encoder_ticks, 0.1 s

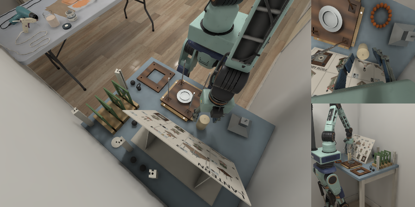R joints -42 34 -17 120 21 29 -24, 393 192 96, -1 0 -100, -56 83 0, 70. Torso joints 434. Base. Camera 692 203 698, -33 -33 -88, -63 78 -6
1567,2435,1853,3418,2283,2374,1773,70,434,0,0,2048

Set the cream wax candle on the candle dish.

1574,2477,1862,3415,2326,2337,1736,70,433,0,0,2048
